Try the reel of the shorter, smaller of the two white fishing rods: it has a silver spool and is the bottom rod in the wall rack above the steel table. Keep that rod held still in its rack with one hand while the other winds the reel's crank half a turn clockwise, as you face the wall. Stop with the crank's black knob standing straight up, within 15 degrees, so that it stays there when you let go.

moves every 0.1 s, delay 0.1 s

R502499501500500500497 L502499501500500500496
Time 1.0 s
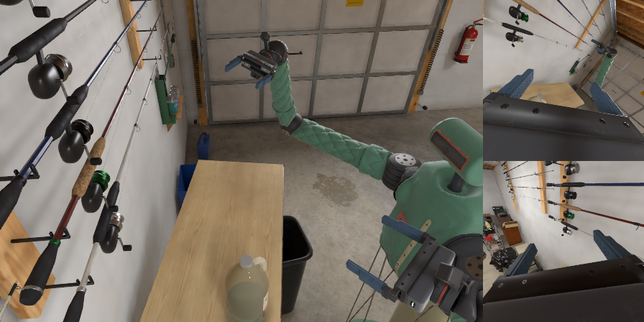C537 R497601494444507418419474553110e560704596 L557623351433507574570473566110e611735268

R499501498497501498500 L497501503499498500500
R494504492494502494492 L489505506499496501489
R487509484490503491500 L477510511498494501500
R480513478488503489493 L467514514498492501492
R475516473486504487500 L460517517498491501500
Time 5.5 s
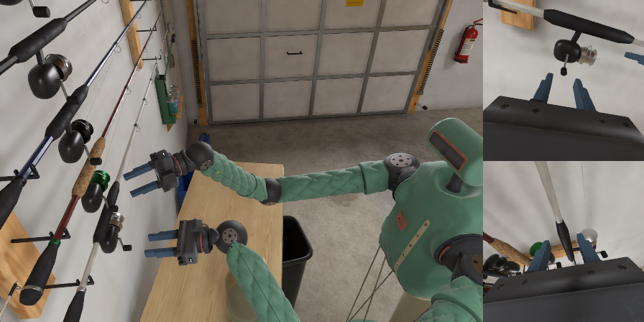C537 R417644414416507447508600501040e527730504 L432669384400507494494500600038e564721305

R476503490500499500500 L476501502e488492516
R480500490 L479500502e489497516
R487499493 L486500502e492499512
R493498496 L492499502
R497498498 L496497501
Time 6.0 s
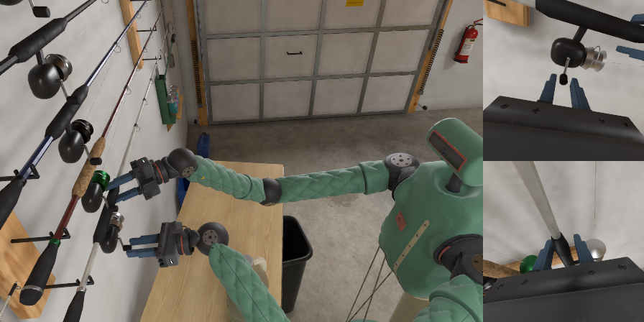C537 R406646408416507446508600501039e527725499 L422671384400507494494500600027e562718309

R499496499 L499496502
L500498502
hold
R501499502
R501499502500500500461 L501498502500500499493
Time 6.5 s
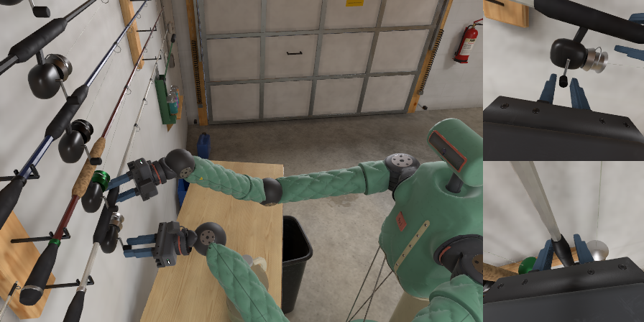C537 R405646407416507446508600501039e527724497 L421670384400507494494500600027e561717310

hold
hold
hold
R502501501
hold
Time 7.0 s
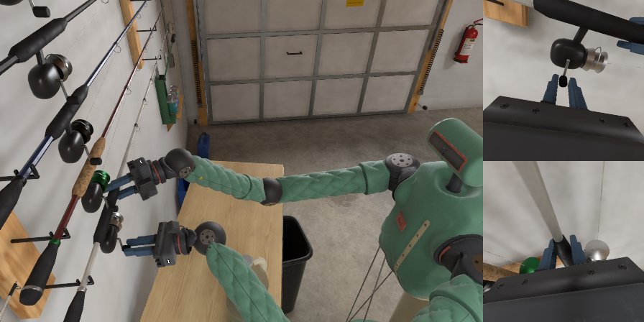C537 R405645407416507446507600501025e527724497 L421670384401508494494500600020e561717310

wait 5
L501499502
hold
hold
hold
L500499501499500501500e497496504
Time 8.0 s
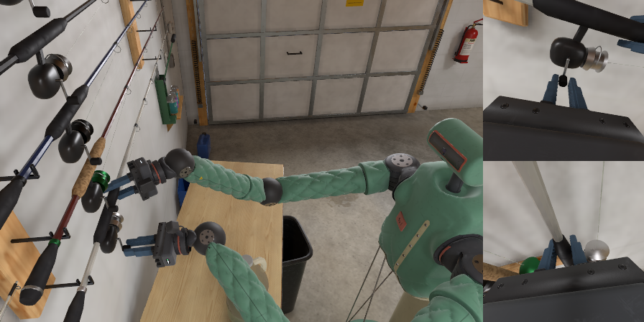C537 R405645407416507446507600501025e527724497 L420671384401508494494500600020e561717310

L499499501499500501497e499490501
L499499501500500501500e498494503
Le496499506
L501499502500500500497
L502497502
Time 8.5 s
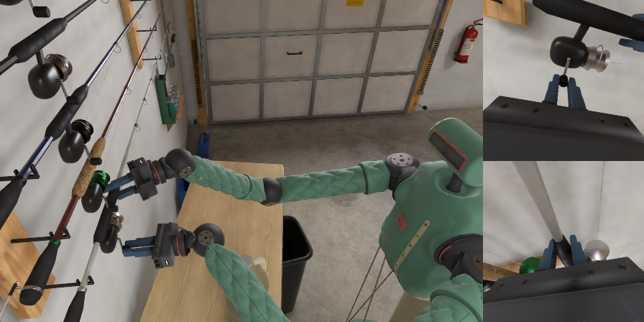C537 R405645407416507446507600501025e527724497 L420671384400506493493500600015e562714308

L502497502500500500497
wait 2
L502497501499500500500
L502497499495501500500
L502497497490501500500
L502496495485501500500
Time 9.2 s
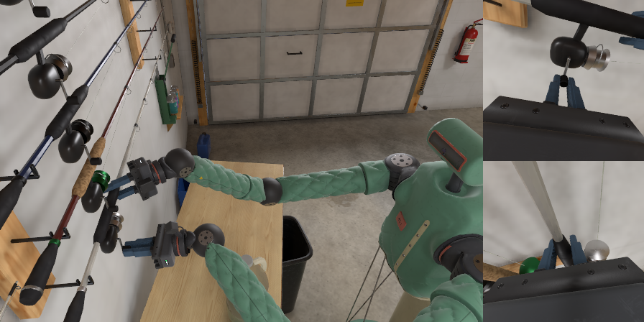C537 R405645407416507446508600501025e527724497 L420671383400507493494507600015e563712307

L502496494482501499500
L502495493481502499508
L502494494480502499500
L503493494480502499500e502483498
L503492495481502499500e502483499
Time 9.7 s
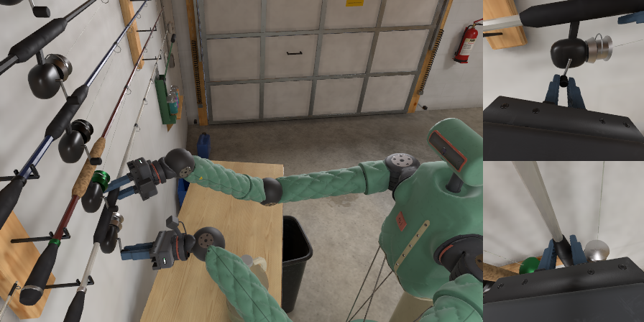C537 R405645407416507446508600501025e527724497 L420670379400507493497542591016e566703302

L502492495481502499500e501486500
L502492496481501499508e500486502
L502490497481501499500e501483502
R502501502500500500500 L502491498481502499500
L503490498481502499500
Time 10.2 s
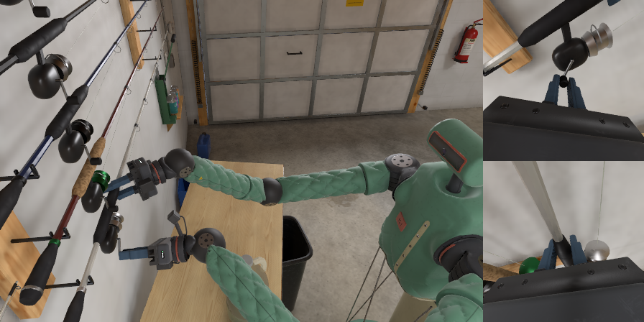C537 R405645407416507446508600501025e527724497 L421666376400506493500572570017e570693299

L503490499481502499500
L502490500481501499500
L502490500481501499500
L502489501481501499500e498482507
L502489502481501498500
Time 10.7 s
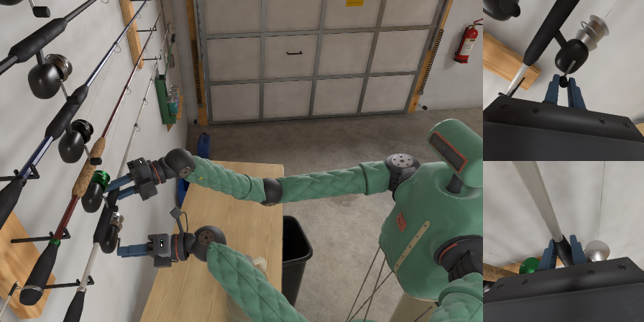C537 R405645407416507446508600501025e527724497 L422662374400506493503592540017e572683299

L502489503481501498500
L502490504481502499500
L502490505481502499500
L502490505481501499500
L502490507480501499500e496484512
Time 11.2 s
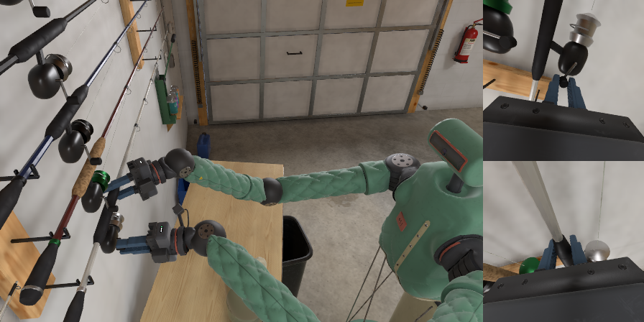C537 R405645407416507446508600501025e527724497 L422657375400506494506600504017e574673300

L502491507481501499500e496483513
L502492508481501499500
L502492508481501498500
L502493509481501498500
L502494509481501499500
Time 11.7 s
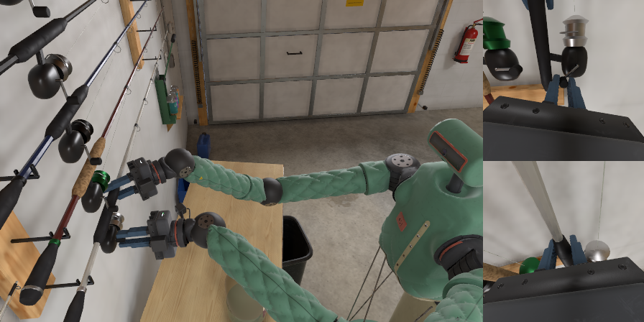C537 R405645407416507446508600501025e527724497 L422654378400507494508596472017e576664303

L501494510481501499500
L501495510481501499500e494486516
L501496510481501499500e495485516
L502497509482501499500
L502498508484501499500
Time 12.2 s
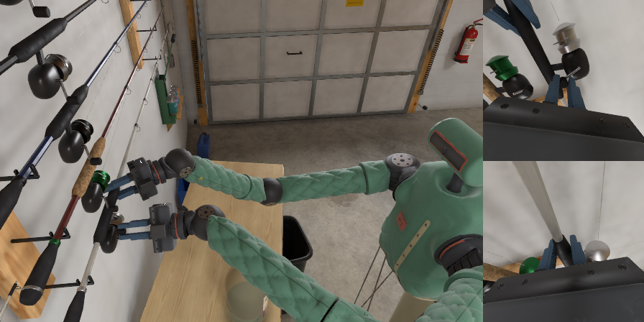C537 R405645407416507446508600501025e527724497 L421652383400506494509577437016e577653308

L502498507489501499500
L502498504494500500500
L502498502498500500500
hold
L502498502500500500508
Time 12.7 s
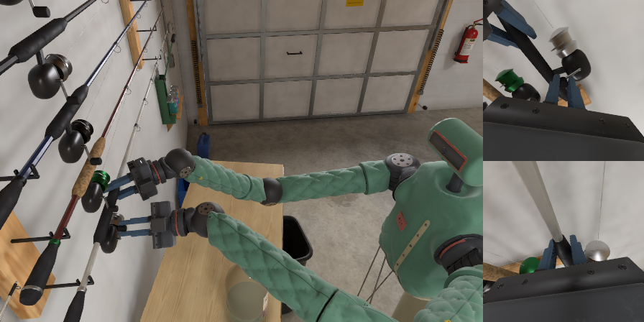C537 R405645407416507446508600501025e527724497 L421652384400506494509570429015e577651309

L502499502500500500515
hold
hold
hold
R502501501500500500522 L502498501
L506498502
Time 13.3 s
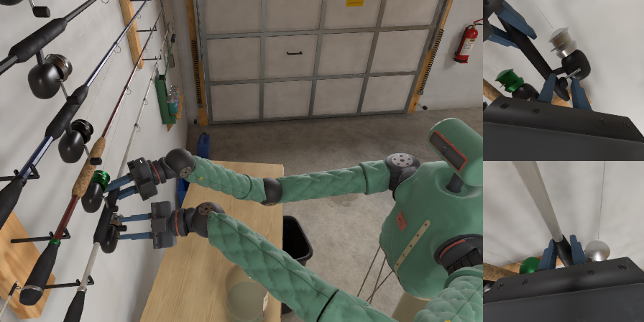C537 R405645407416507446507600501025e527724497 L422652384400507494509570429030e578651309

L512497502500500500504
L521496503
R504496503 L529495503500500500516e504500495
R508496505 L536495504e507499493
R514496509500500500508 L540495504500500500519e509500490
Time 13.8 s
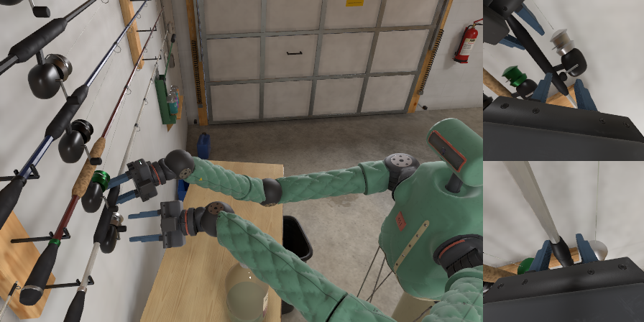C537 R405646407416507446508600501047e527725498 L431651385400507494509570429050e584649304

R523497515 L541496504e509501489
R532496521500500500522 L540496504e510501489
R538497526 L537497504e509501491
R542495528 L534496504
R542496527 L529497503
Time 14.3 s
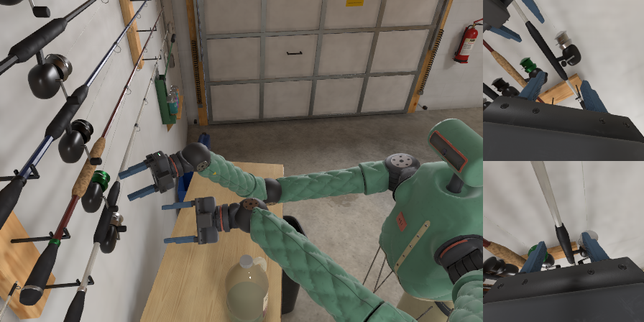C537 R421645417416507447507600501069e528734509 L452650386400506494509570429070e594647295

R539495524 L524497503
R530496518 L516498502
R521497514e502505512 L510498501
R512499508 L506499501
hold
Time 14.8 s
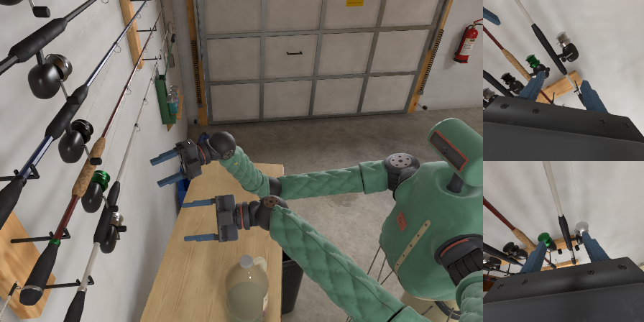C537 R437643427416507446507600501069e529739518 L461649387400507494509570429070e597647292

L501498502
hold
hold
hold
R503498502
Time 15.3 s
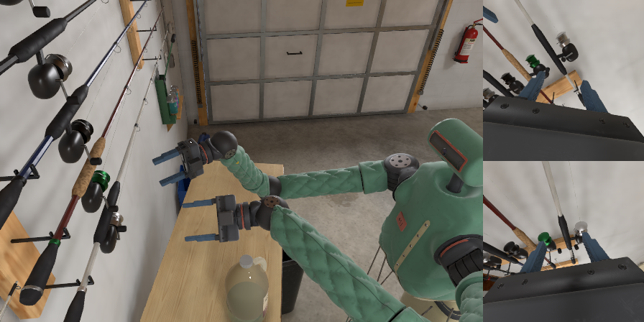C537 R437643428416507446508600501069e530739518 L461649387400507494509570429070e597647292

R504497503 L502498502
R503497503
R502497502
hold
L502498502
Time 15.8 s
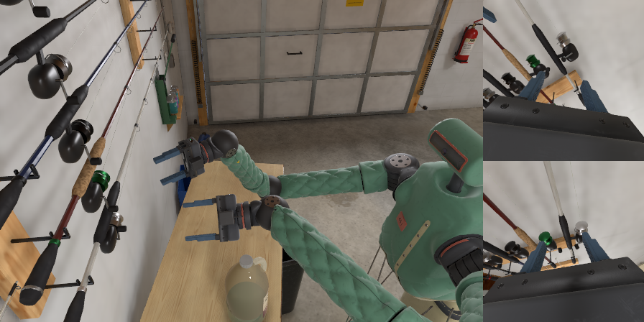C537 R437643428416507446508600501069e529739518 L461649387400507494509570429070e597647293

hold
hold
hold
hold
hold
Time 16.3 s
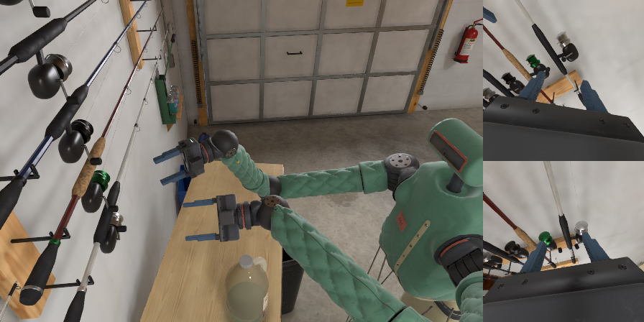C537 R437643428416507446508600501069e529739518 L461649387400507494509570429070e597647293

done
